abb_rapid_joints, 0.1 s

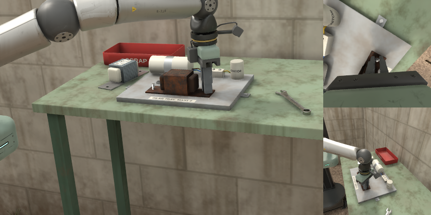R joints -14 66 54 47 -48 83 -163, 628 377 913, 0 0 -100, 56 -83 0, 12. Torso joints 464. Camera 1071 -877 1388, -39 84 -37, 92 39 -8
MoveAbsJ [-14.0,65.6,54.0,47.1,-47.8,83.4,-163.5], vmax, fine, tool0;
g_MoveTo 12.2;
Set_torso [464.0];

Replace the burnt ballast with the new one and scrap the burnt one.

MoveAbsJ [-13.8,65.4,53.9,47.6,-47.6,83.3,-162.8], vmax, fine, tool0;
g_MoveTo 22.2;
